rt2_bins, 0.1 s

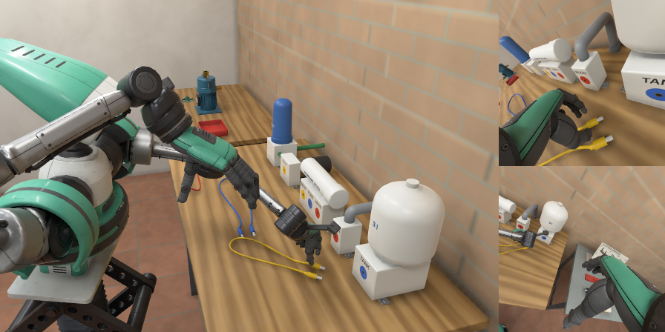R 386 -244 436, 0 0 -100, 100 0 0, 96, tips 15 -12 123, 21 106 124, 4 106 125, -13 107 122, -28 104 102. L 621 68 46, 15 0 -99, -36 -93 -5, 30, tips 15 -24 125, 23 -70 125, 6 -69 125, -10 -40 66, -21 -39 59. Base. Camera 438 -841 793, 1 89 -45, 100 -1 -1

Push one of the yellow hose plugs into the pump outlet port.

0 128 128 128 128 128 128 0 128 128 128 128 128 128 128 128 128 128 128 128 128 128 128 129 127 125 128 127 129 176 128 127 128 128 128 128 128 128 128 128 128 128 128 128 128 128 128 128
